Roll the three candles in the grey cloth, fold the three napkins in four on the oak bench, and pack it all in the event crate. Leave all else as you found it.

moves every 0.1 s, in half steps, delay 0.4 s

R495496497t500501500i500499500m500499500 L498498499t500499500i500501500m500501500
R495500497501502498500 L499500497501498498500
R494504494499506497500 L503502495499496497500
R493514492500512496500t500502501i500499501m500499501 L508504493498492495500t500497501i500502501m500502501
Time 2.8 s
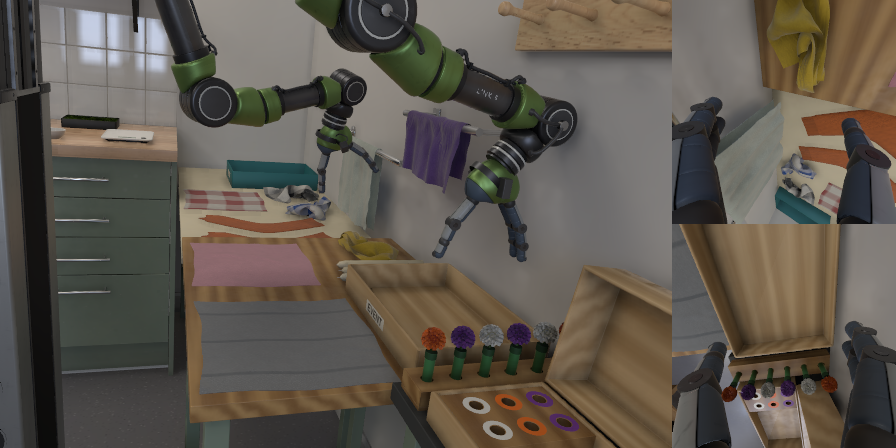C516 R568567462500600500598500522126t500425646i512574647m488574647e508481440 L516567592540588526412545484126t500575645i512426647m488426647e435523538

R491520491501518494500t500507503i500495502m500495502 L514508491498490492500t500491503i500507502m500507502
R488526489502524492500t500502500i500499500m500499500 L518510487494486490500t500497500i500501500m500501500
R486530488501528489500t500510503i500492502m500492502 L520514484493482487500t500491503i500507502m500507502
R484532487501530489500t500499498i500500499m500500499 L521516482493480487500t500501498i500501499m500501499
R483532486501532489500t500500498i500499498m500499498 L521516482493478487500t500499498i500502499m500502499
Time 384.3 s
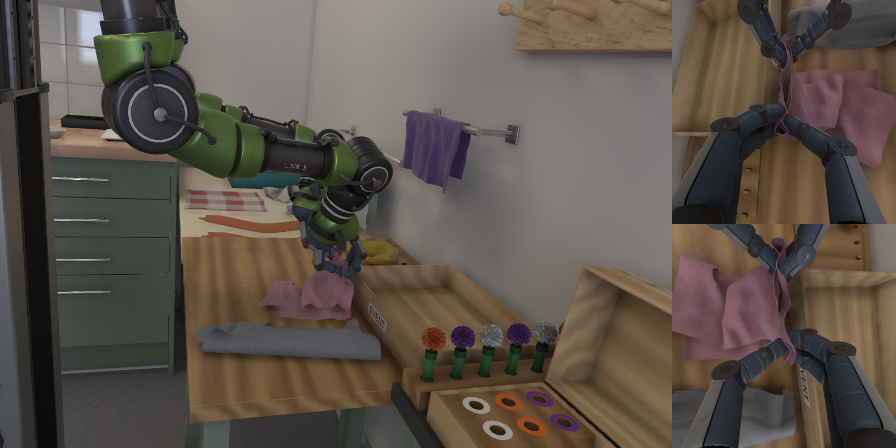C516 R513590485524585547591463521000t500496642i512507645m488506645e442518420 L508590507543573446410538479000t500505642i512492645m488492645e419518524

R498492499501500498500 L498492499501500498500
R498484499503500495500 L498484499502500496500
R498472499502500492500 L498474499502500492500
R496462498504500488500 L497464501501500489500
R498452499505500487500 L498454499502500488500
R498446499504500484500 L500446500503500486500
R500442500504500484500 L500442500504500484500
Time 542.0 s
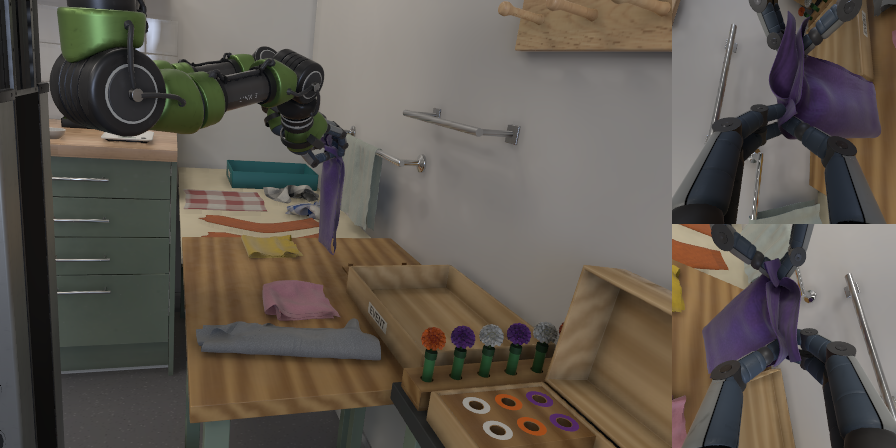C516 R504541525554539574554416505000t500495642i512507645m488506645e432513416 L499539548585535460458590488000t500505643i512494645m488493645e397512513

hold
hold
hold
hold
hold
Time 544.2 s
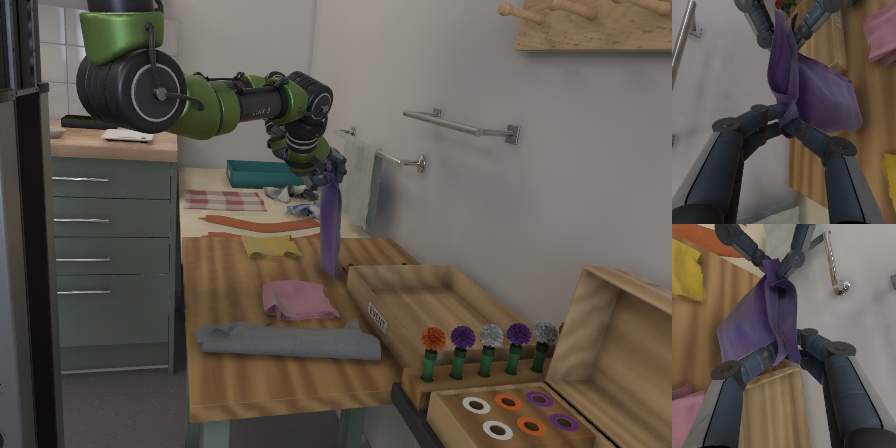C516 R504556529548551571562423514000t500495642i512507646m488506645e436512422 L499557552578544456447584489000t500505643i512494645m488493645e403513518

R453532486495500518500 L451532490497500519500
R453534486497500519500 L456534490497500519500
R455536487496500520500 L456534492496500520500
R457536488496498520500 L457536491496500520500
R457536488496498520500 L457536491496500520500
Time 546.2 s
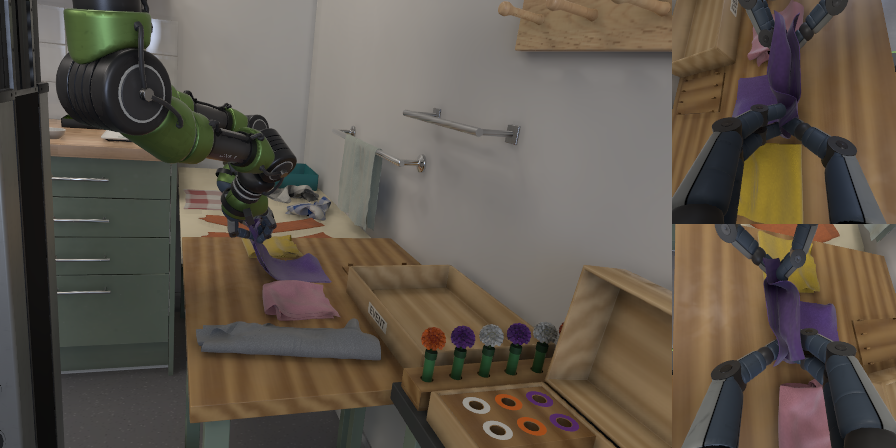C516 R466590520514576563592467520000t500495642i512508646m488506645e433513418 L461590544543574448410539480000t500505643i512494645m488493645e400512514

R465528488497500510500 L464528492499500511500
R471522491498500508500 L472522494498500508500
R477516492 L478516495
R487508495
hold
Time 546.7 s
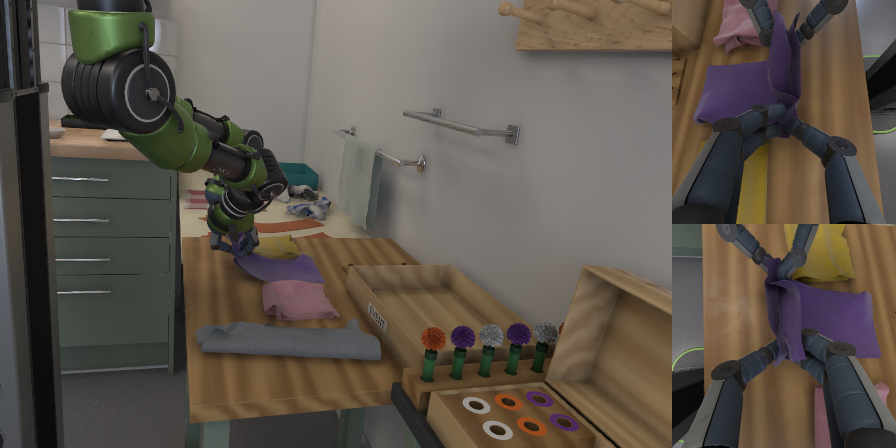C516 R457598518504579561595479521000t500495642i512508646m488506645e434513420 L452598542534577446406526479000t500505643i512494645m488493645e401513515

L498500499502500501500
hold
hold
R501494498 L502492501501500498500
R504488497502500496500 L504486502502500496500
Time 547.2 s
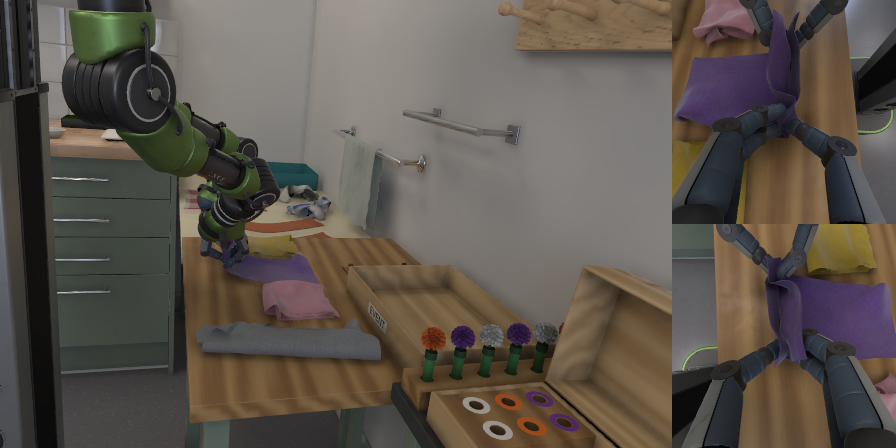C516 R453602517501580560596483521000t500495642i512508646m488506645e434513420 L447602541531578445405523479000t500505643i512494645m488493645e401513515

R507478499503500495500 L508478502502500492500
R512472499502500492500 L511472501503500490500
R518468501502498492500 L516466504504500488500
R522466501502498492500 L522464505504500488500
R528466503503500490500 L528464506504500488500
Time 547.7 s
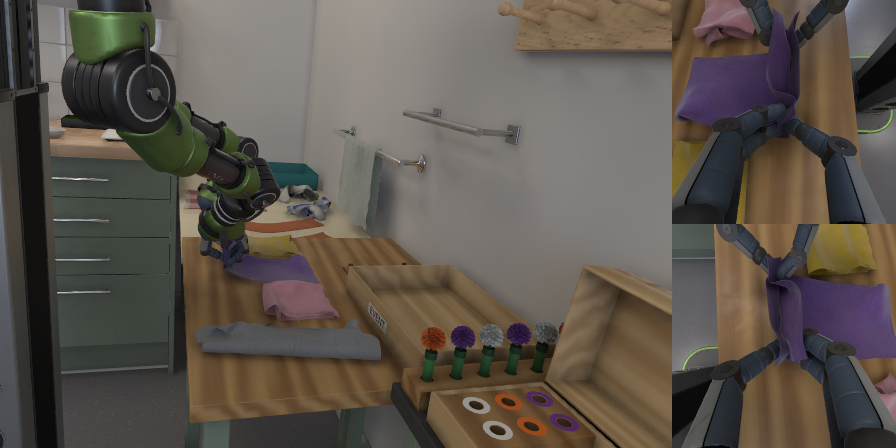C516 R453601517501580560596482521000t500495642i512508646m488506645e434513420 L448601541531578446405523479000t500505643i512494645m488493645e401513515

R533466506503500490500 L533466506504500488500
R536470506502500492500 L536470508504500488500
R538476505501500494500 L539474507506498489500
R542480507 L544478508505498491500
R544484508500500496500 L544482508505498491500
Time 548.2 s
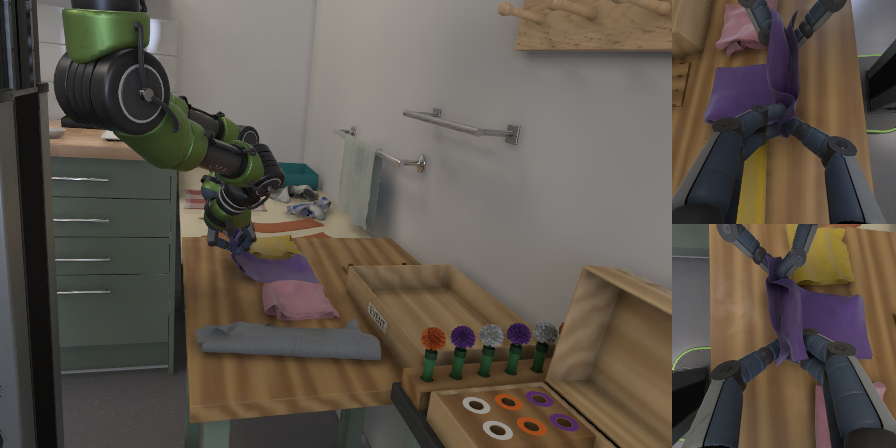C516 R457595518505579562595477522000t500495642i512508646m488506645e433513418 L451595542537577447407530479000t500505643i512494645m488493645e399512512

R545488506 L545486508
R545490506502500496500 L545490508505500496500
R545496506 L547496509503500499500
R543502505 L545500508502500501500
R543508505 L545506508500500504500
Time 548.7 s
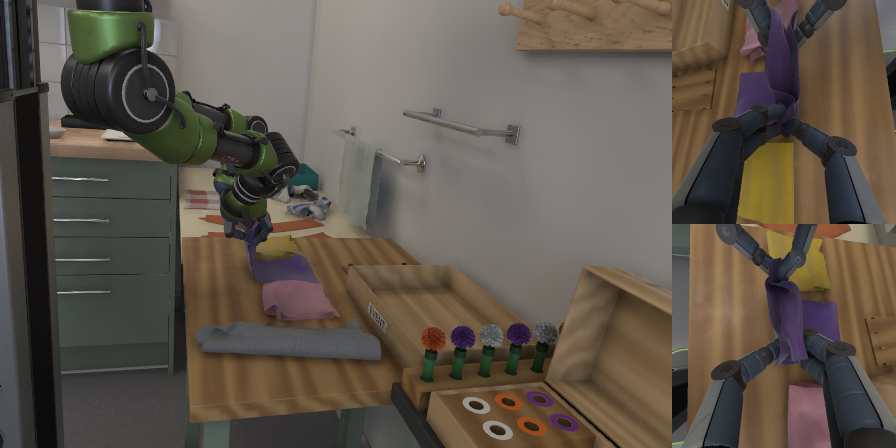C516 R467589520509578562594472522000t500495642i512508646m488506645e435513421 L461589543543576450410538480000t500505643i512494645m488493645e400512514

R543512505 L544510508499500506500
R540516506 L544514508498500508500
R538520505 L541518508498498508500
R537522504 L539522507497498510500
R535526503 L537524506499500511500
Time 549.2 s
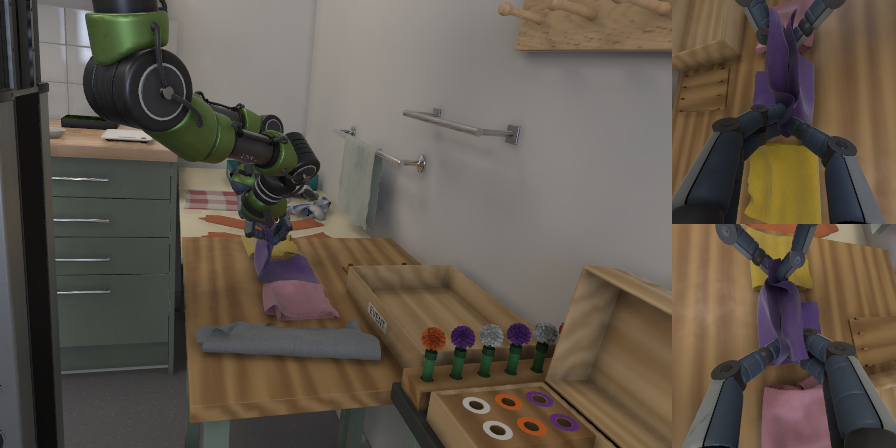C516 R476589521510577563593471521000t500495642i512508646m488506645e439512425 L470589545542576451409537480000t500505643i512494645m488493645e404513519

R535528503 L535528507499500511500
R532530504 L533530506499500511500
R530532503 L531530505498500508500
R529534502 L529530504498500508500
R526532503 L527530505499500506500
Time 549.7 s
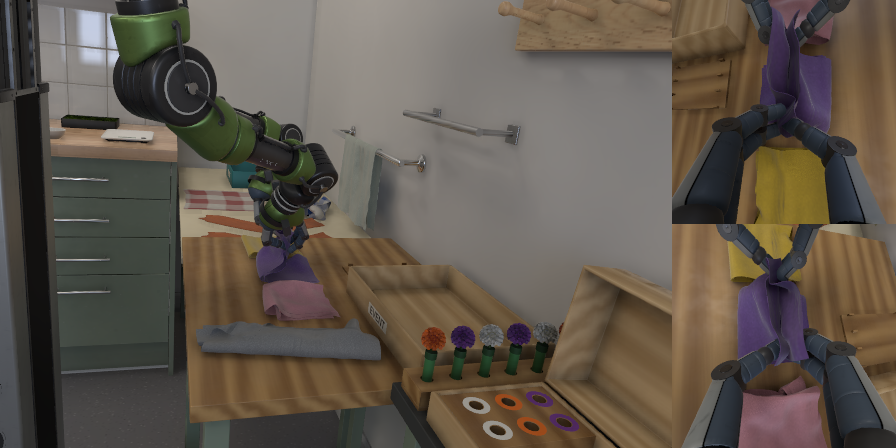C516 R484594523510577563593471521000t500495642i512508646m488506645e445510431 L479594547537578450407530479000t500505643i512494645m488493645e413512527

R521528502 L522528505499500506500
R516522500 L517522502500500504500
R510516498 L512514502
R505508496
R502502496 L503502499502500501500
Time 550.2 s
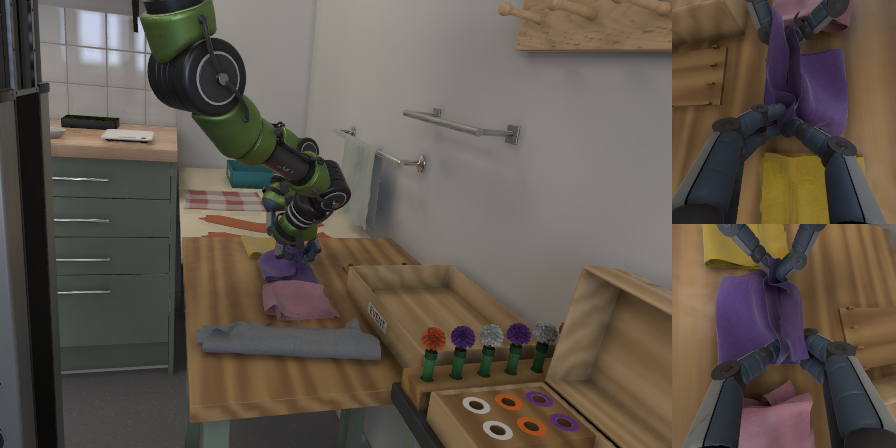C516 R491601524510577563593471521000t500495642i512508646m488506645e454506439 L485601548531580448405523479000t500505643i512494645m488493645e425510535

hold
hold
hold
R496498498 L498498499
R493500496 L496498500
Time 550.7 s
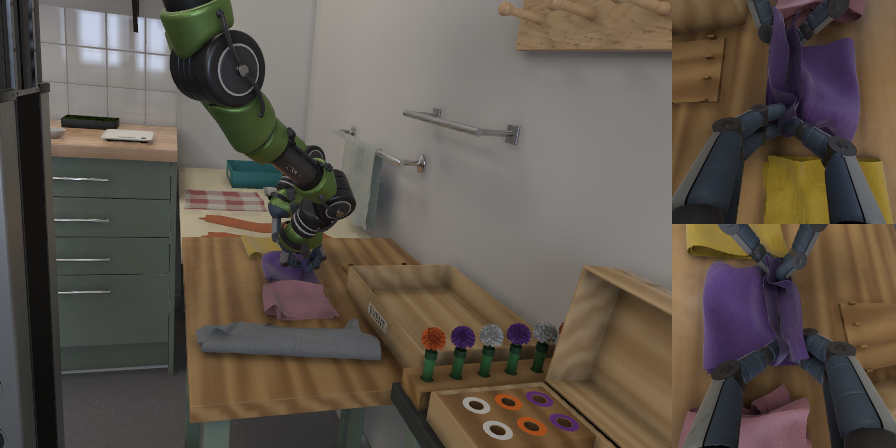C516 R494605525510577563593471521000t500495642i512508646m488506645e458503443 L488605549529580448405521479000t500505643i512494645m488493645e431508539

R489500494 L492500498
R488502493498500499500 L490500497
R488502493 L492500498
L494500499
Rt500506498i500493497m500495498 Lt500493497i500506498m500506498
R497500496t500497501i500500499m500502500 L498500499t500503501i500498500m500499500
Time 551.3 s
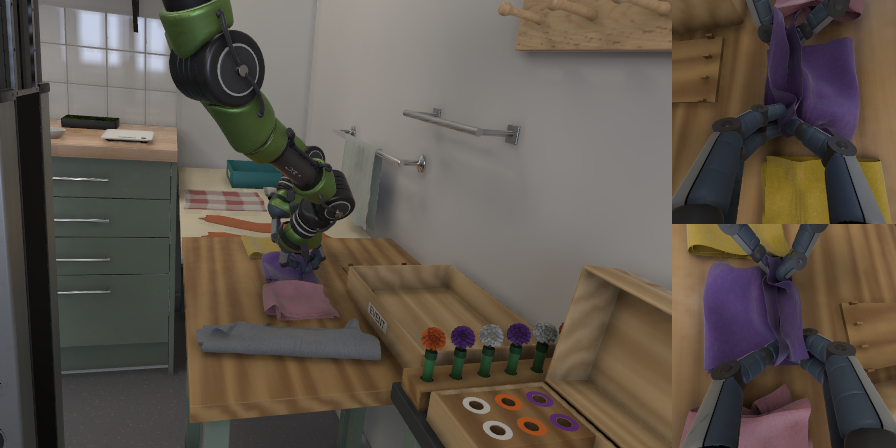C516 R493605525510577563593471521000t500495642i512508646m488506645e458504443 L487605549529580448404521479000t500505643i512494645m488493645e430508539

R499500497t500491503i500505501m500507502 L501500498t500508503i500494502m500494502
R499500497t500490504i500506501m500508502 Lt500510503i500493502m500493502
Rt500492503
Rt500494501i500505501m500506501 Lt500506500i500495500m500495500
R501498498i500503500 L501498498t500503500
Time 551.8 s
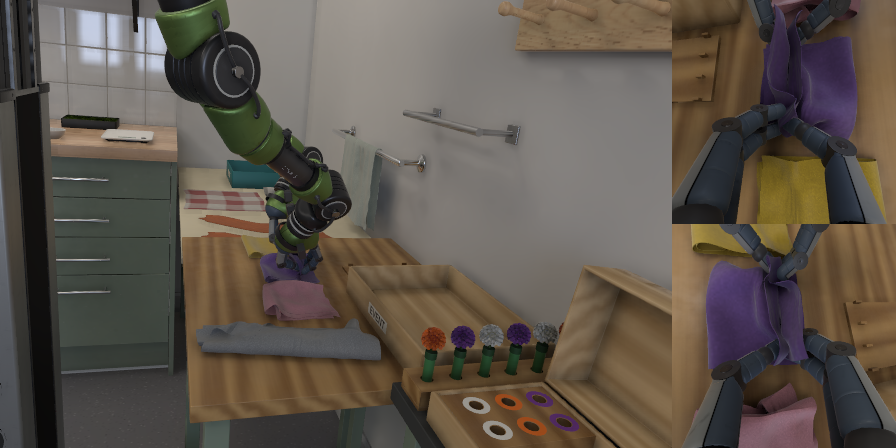C516 R492606524510578562593471522000t500495642i512508646m488506645e457504443 L486606548529580448404521479000t500506643i512493645m488493645e430508539

R504498500t500497500i500503500m500503500 L504498500499498497500t500503500i500496500m500496500
R507498499501500498500t500497500i500503500m500503500 L507498499t500503500
R509498500t500497500i500504500m500503500 L509498500502500496500t500503500i500497500m500497500
R511498501502500496500 L512498502502500496500
R514498503501502494500t500498500m500502500 L515496501502500496500t500502500i500498500m500498500
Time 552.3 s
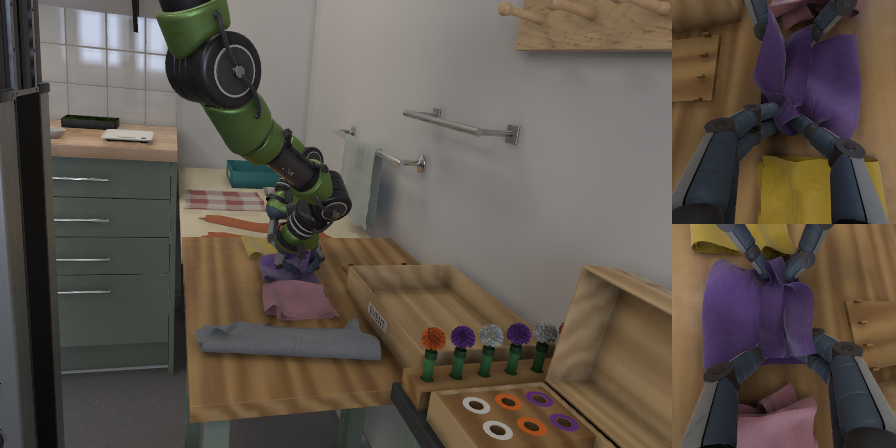C516 R492606524510578562593471522015t500483646i512515647m488515647e457504443 L487606548529580448404521479014t500516645i512485646m488485646e430508539

R517496502501502494500 L519496503500500496500
R520494501502500492500i500501500 L520494504500500496500i500498500m500498500
R521492502502500492500 L520492506501500494500t500501500
R520488501502500492500t500499500i500501500m500501500 L516488504504500493500t500501500
R516476500500500491500 L514476503506498492500i500499500
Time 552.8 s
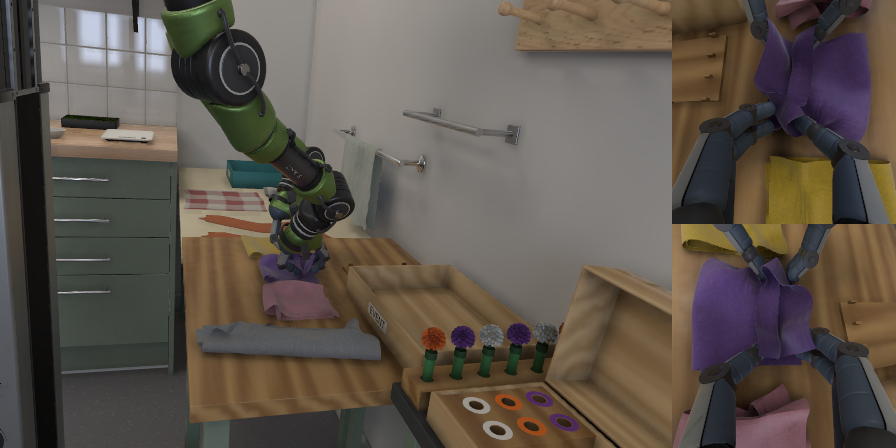C516 R495606525512577563593469521022t500480646i512519647m488519647e459503444 L489606549531580448405523478021t500520645i512482647m488481646e431507540

R510466494500500491500t500499500i500501500m500502500 L510466503510498494500t500501500i500499500m500499500
R506456489499502488500 L504456505513496493500
R501452485498502487500t500499500i500502500 L499450506515496492500t500502500i500498500m500498500
R499444481498504487500 L492444507517494489500t500501500i500499500
R494440477496504486500t500498500m500501500 L486438509520494488500t500501500i500498500
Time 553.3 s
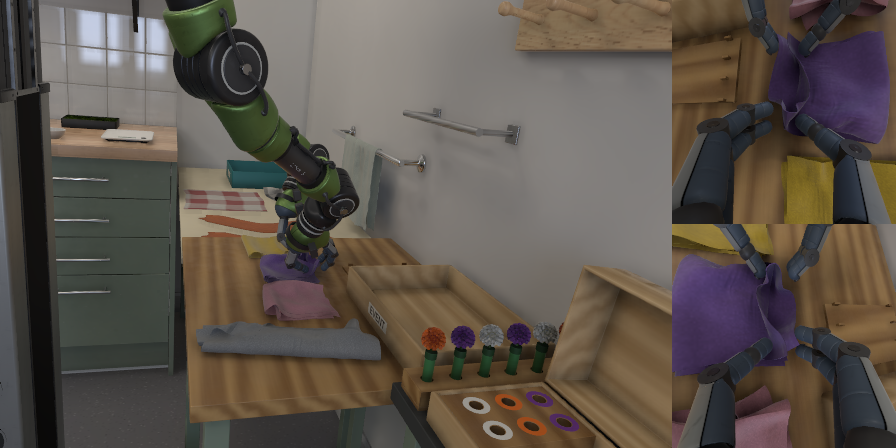C516 R499604526516576563591463521025t500478646i512520647m488520647e459503444 L494604551535579450406528479025t500522645i512480647m488480646e432507540

R490438472496504486500 L483438511520494488500t500501500i500499500
R488440471495504488500 L480440512519494490500
R489450474494504490500 L481450510516494491500
R493462480496504491500 L485462508513494493500
R495478488 L491478504
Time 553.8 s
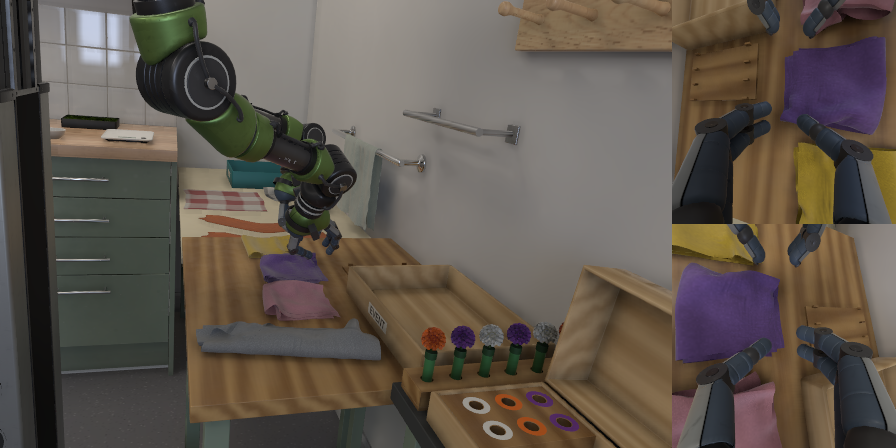C516 R500592522525575561587455520028t500477646i512522647m488522647e446510431 L493592553542582462409537479028t500523645i512478647m488478647e417512529

hold
hold
hold
hold
hold
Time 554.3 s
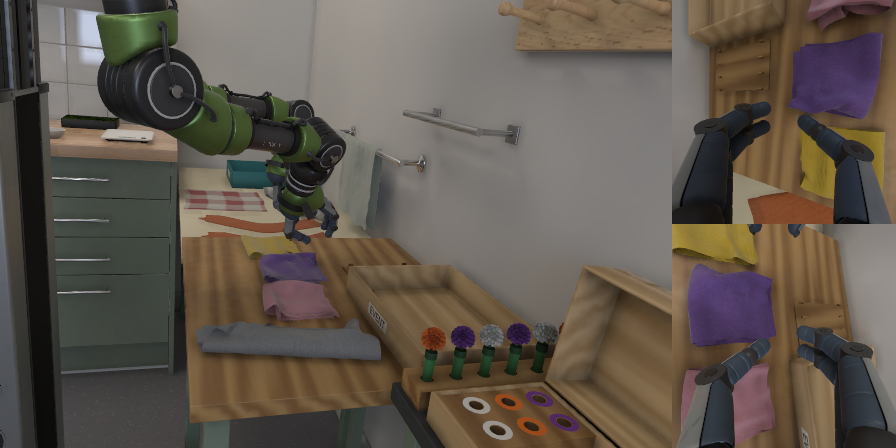C516 R499583518531575558584450519029t500476646i512522647m488522647e441511426 L490583555548583472412544480029t500524645i512477647m488478647e410513524

L497498496
hold
hold
L499498497
hold
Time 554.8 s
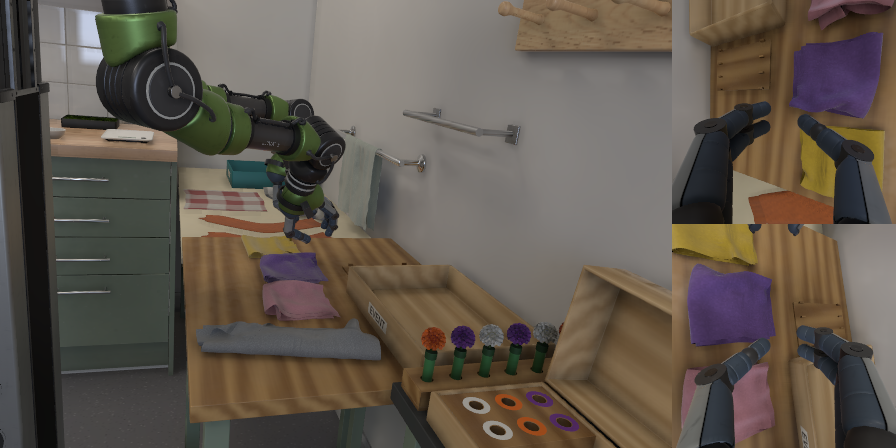C516 R499583518532575558584450519029t500476646i512522647m488522647e441512425 L490583555548583472412544480029t500524645i512477647m488478647e410513524

hold
R498498492496498498500t500499500i500502500m500501500
R498496483490496497500t500497500i500503500m500503500
R496494473483492493500
R497494464478490490500i500503500m500503500
R497494455472486489500t500497500i500503500m500504500
R496494448469484490500
R496494444467482489500t500496499i500504499m500504499
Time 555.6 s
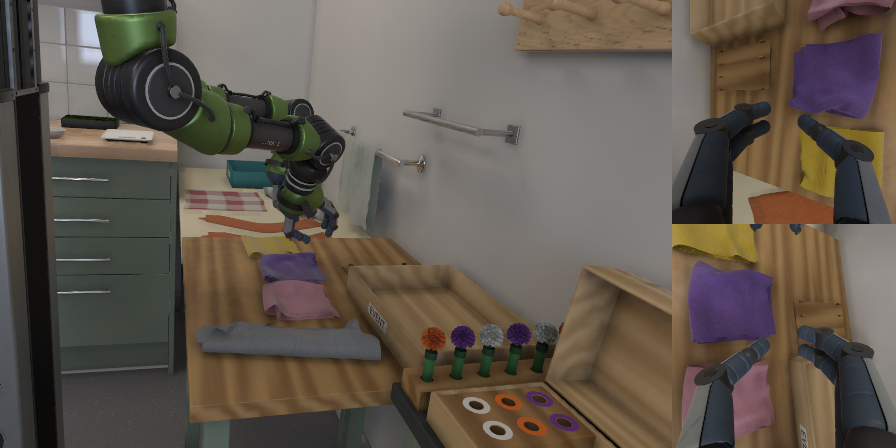C516 R499583517531576557584450521031t500475646i512524647m488523647e441512425 L490583555548583472412544480029t500524645i512477647m488478647e410513524

R495496443469480490500
R495496443471478491500t500495500i500506500m500505500
R495496443472478492500i500504500m500504500
R495498441472476494500t500495500i500506500m500506500
R495500441472476497500i500504500m500504500
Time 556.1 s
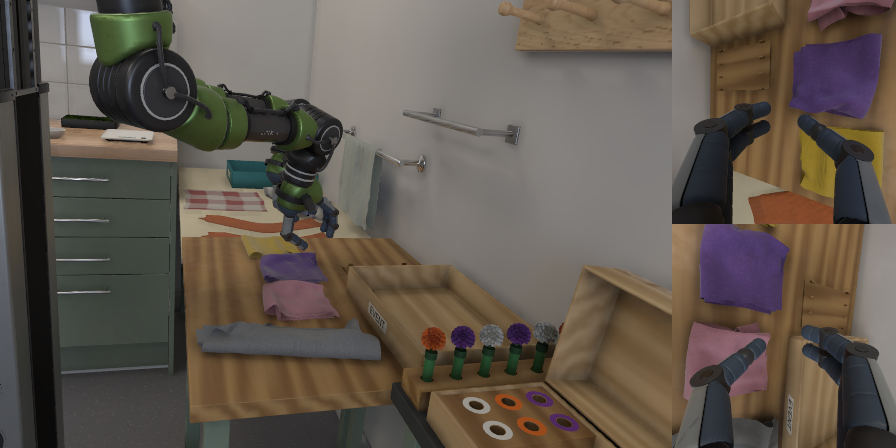C516 R498582507532584544577450540040t500471646i512528647m488528647e439512424 L490583555548583472412544480029t500524645i512477647m488478647e410513524

R495500441474474497500t500494500i500506500m500506500
R494502440473474499500t500496500i500504500m500504500
R494504440475472500500t500494500i500506500m500506500
R492506439474470502500t500496500i500504500m500504500
R493508437476468503500t500494500i500506500m500506500
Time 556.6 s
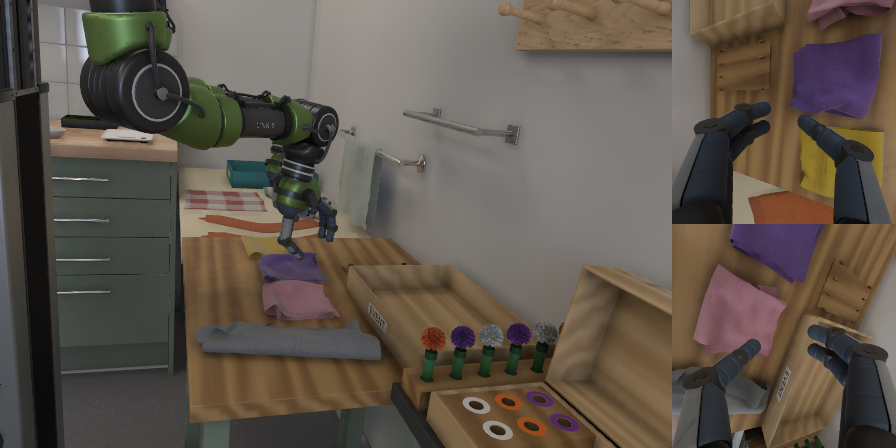C516 R497582494530590531565457563053t500464645i512535646m488535647e437512422 L490583555548583472412544480029t500524645i512477647m488478647e410513524

R493508437475468505500t500496500i500504500m500504500
R495510438477466506500t500494500i500506500m500506500
R494510440478466507500t500496500i500504500m500504500
R493512442482466508500t500494500i500507500m500507500
R493514442485468510500t500496500i500504500m500504500
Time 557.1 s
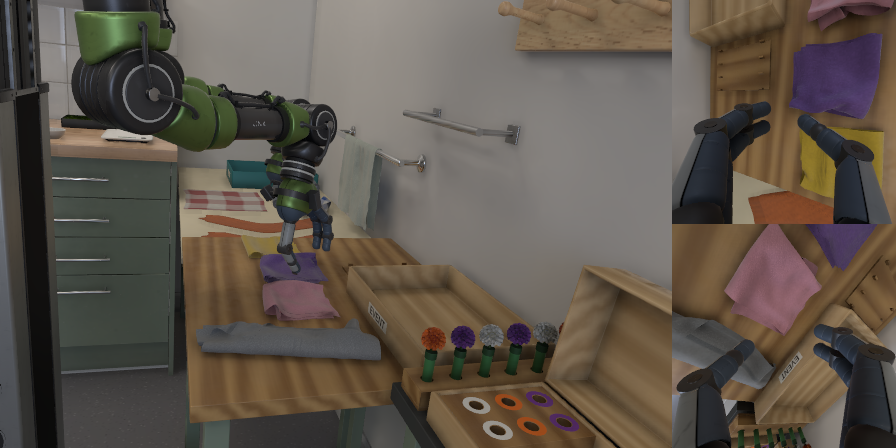C516 R496583481524595519549471582067t500457646i512541647m488541647e436513420 L490583555548583472412544480029t500524645i512477647m488478647e410513524

R492516443487468511500t500494500i500506500m500507500
R494520444487468511500t500496500m500504500
R493526446488466509500t500494500i500507500m500506500
R492530448490466510500i500504500
R493532453490468510500t500494500i500506500m500506500
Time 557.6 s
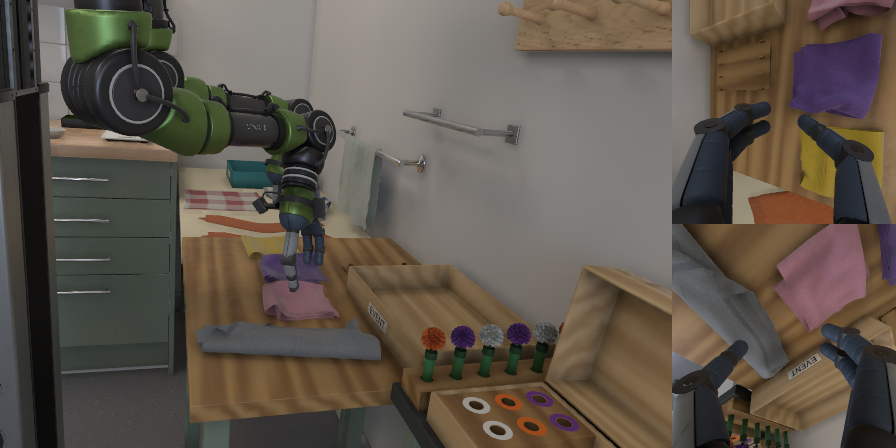C516 R495586468515599509527487595082t500450646i512549647m488549647e433513417 L490583555548583472412544480029t500524645i512477647m488478647e410513524

R493530458491472509500
R496524466492478507500t500496500i500504500m500504500
R495518475494484506500
R496510486
hold
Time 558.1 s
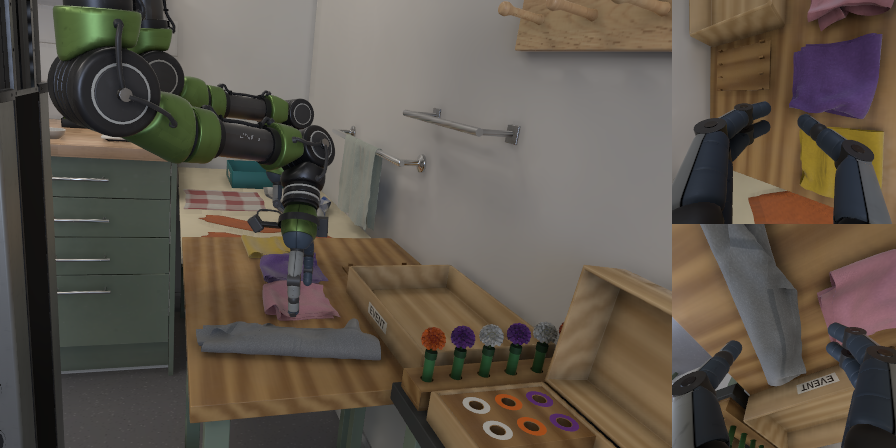C516 R493592456504600503503496600097t500442646i512556647m488556647e431513414 L490583555548583472412544480029t500524645i512477647m488478647e410513524

hold
hold
R499506502
R499512502
R500522504
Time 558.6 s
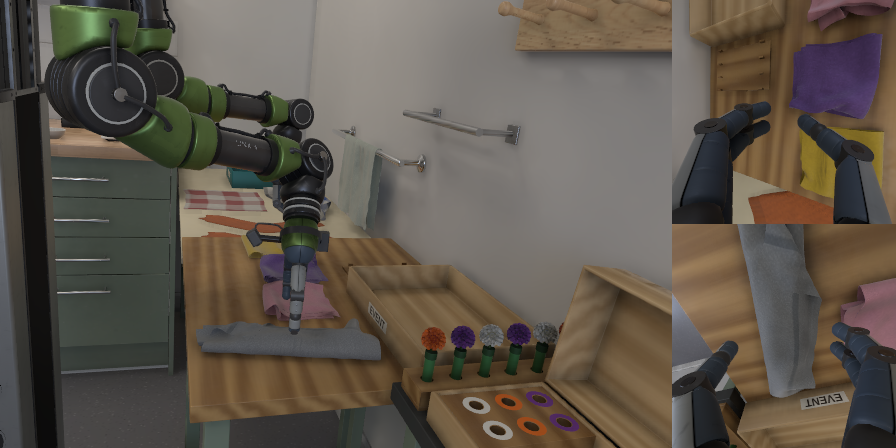C516 R492596451500600500492500600104t500439646i512560647m488560647e430513413 L490583555548583472412544480029t500524645i512477647m488478647e410513524

R499528506
R498534508
R499534506
R500532504
R497530501
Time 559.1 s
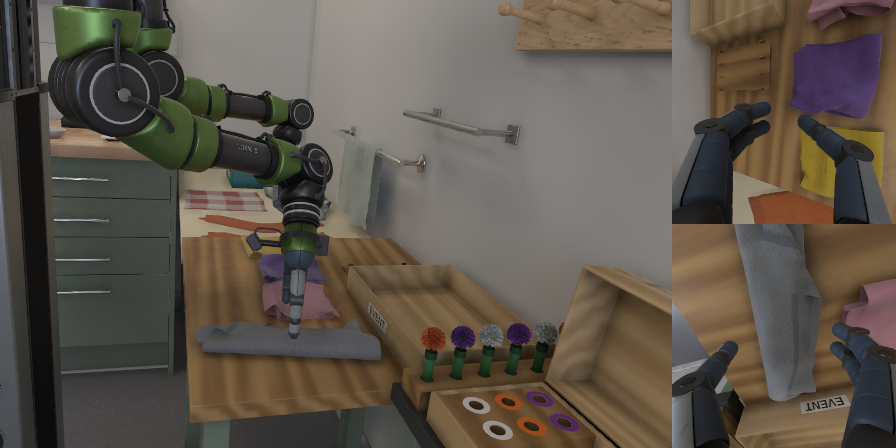C516 R492598452500600500492500600104t500439646i512560647m488560647e431513414 L490583555548583472412544480029t500524645i512477647m488478647e410513524

R497526501
R498522499
R498516499
R499510497t500502500i500498500m500498500
R499506497t500503500
